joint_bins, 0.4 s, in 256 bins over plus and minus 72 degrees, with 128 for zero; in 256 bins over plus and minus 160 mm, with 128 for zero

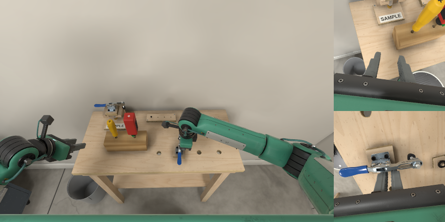R joints 44 28 -72 102 -129 90 -19, 492 -75 40, 0 4 -100, 100 -8 0, 8. L joints -22 54 6 133 -133 62 8, 441 348 159, 56 -25 -79, -41 -91 0, 36. Torso joints 794. Base. Head 0 50. Camera 131 2 730, 64 0 -77, 0 -100 0

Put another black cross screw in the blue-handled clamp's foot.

128 128 128 127 128 128 128 41 128 128 128 128 128 128 128 84 128 128 128 128 128 128
